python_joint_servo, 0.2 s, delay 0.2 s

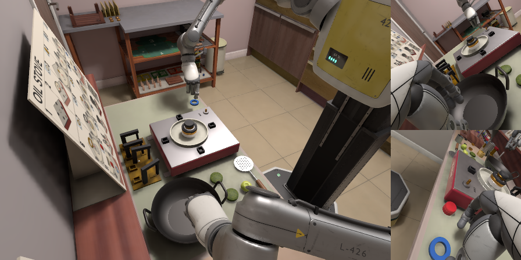R joints 19 94 -54 111 126 -38 -81, 397 -472 55, 0 -1 -100, 26 96 -1, 32, tips 14 17 124, 16 84 125, 7 47 80, -11 43 71. L joints 55 48 -51 86 110 -62 -57, 666 140 158, 0 -20 -98, 0 98 -20, 26, tips 15 -30 134, 25 -71 135, 7 -72 135, -11 -43 71. Torso joints 794. Base. Camera 799 350 699, -32 -64 -69, -90 44 1
right.servo_j([0.328, 1.637, -0.940, 1.938, 2.201, -0.660, -1.406])
right.gripper.move(0.032)
right.move_thumb(0.014, 0.017, 0.124)
right.move_index(0.016, 0.084, 0.125)
right.move_middle(0.007, 0.047, 0.080)
right.move_ring(-0.011, 0.043, 0.071)
left.servo_j([0.964, 0.832, -0.891, 1.493, 1.922, -1.083, -0.992])
left.gripper.move(0.026)
left.move_thumb(0.015, -0.030, 0.134)
left.move_index(0.025, -0.071, 0.135)
left.move_middle(0.007, -0.072, 0.135)
left.move_ring(-0.011, -0.043, 0.071)
torso.move(0.794)
base.move(0.000, 0.000, 0.000)

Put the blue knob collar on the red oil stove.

right.servo_j([0.314, 1.597, -0.954, 1.916, 2.168, -0.642, -1.409])
right.gripper.move(0.033)
left.servo_j([0.965, 0.831, -0.891, 1.493, 1.921, -1.083, -0.991])
left.move_thumb(0.015, -0.029, 0.133)
